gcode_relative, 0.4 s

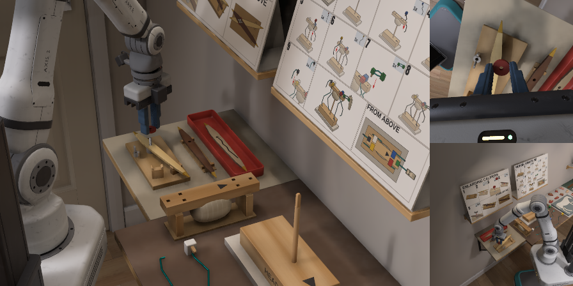R 433 -167 932, -1 0 -100, 84 -54 -1, 26. Base. Camera -977 -483 1802, 84 10 -54, 11 -99 -1

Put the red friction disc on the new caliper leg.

G91 G1 X-14.0 Y-2.3 Z-1.9 A0.0 B0.0 C0.0 S0.3
